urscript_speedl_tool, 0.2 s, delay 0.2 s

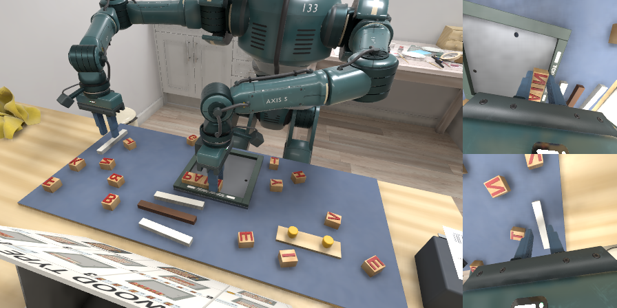R -337 411 612, -1 100 1, -96 -1 29, 29. L -17 424 433, 0 100 0, -29 0 -96, 29. Base. Camera 1248, 3 61 79, 100 -5 0

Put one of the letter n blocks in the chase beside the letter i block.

speedl(in_tool([0.000, 0.000, 0.000, 0.00, 0.00, 0.00]), a=5) # right
rq_move(189) # right
speedl(in_tool([0.000, 0.000, 0.000, 0.00, 0.00, 0.00]), a=5) # left
rq_move(153) # left
set_base([0.000, 0.000, 0.00])
